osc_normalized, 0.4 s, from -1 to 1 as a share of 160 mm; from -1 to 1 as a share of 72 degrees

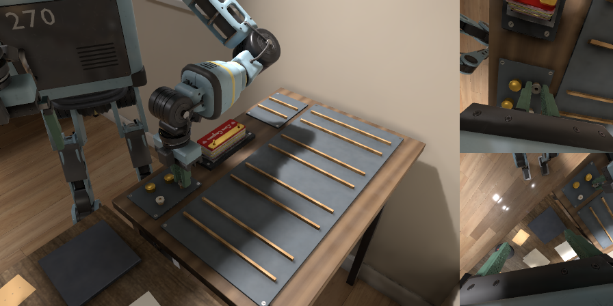R 425 -80 254, 0 0 -100, 0 100 0, 110. L 349 190 25, 0 1 -100, 87 50 0, 19. Base. Camera 976 110 627, -73 24 -64, 32 95 -2

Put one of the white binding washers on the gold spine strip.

[0.000, 0.000, 0.000, 0.000, 0.000, 0.000, -1.00, -0.181, 0.275, 0.259, 0.000, 0.000, 0.000, 0.76, 0.000, 0.000, 0.000]
